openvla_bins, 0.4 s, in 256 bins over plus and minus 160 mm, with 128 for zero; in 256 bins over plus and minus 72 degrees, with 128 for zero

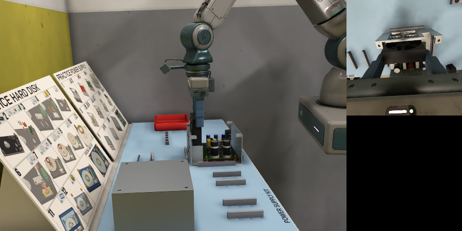R 70 9 968, 3 97 24, -3 -24 97, 77. Base. Camera 369, -3 -97 -24

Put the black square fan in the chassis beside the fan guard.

129 143 132 128 128 128 155 128 128 128
